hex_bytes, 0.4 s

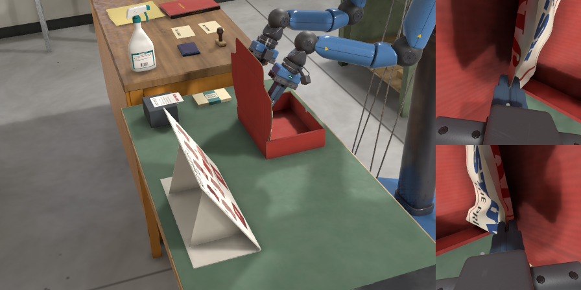R 66 911 1798, -47 82 -33, -79 -55 -25, 3. L 119 913 1622, -54 83 -17, 79 56 25, 5. Base. Camera 1094, -3 55 83, 100 6 0

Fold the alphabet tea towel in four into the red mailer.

7C33DE948AAD80E885FFF7FABFB9575D97F47FCF02800800800
